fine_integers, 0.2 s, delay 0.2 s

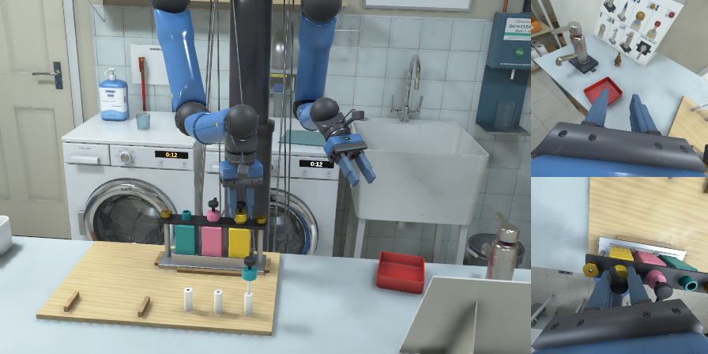R 494 44 161, 0 0 -100, 34 -94 0, 29. L 412 337 232, 69 44 -57, 53 -85 -1, 39. Base. Camera 1687 179 698, -93 -6 -35, -8 100 3
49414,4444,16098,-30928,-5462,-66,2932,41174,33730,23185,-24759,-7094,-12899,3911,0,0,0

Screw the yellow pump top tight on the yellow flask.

49438,4446,15970,-31369,955,60,28,41177,33723,23180,-24760,-7093,-12896,3911,7,4,1
